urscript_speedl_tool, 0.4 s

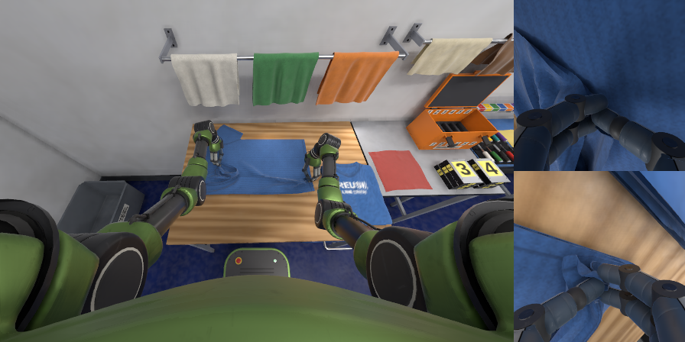R 285 827 422, 1 85 -53, 59 -43 -68, 0, tips 0 -4 141, 12 7 144, -12 6 144. L -217 825 519, 1 88 -47, 32 44 84, 0, tips 0 2 140, 12 -1 143, -12 -6 144. Base. Head 0 60. Camera 1677, 0 87 50, 100 0 0

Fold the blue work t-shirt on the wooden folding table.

speedl(in_tool([0.001, 0.004, -0.002, 0.08, 0.06, 0.00]), a=5) # right
rq_move(225) # right
set_thumb([0.000, -0.086, 0.044]) # right
set_index([0.000, 0.072, 0.031]) # right
set_middle([0.000, 0.070, 0.031]) # right
speedl(in_tool([0.005, 0.010, -0.009, -0.10, 0.03, 0.00]), a=5) # left
rq_move(229) # left
set_thumb([0.000, 0.072, 0.035]) # left
set_index([0.000, -0.058, 0.024]) # left
set_middle([0.000, -0.058, 0.024]) # left
set_base([0.000, 0.000, 0.000])
set_head([0.00, 0.00])
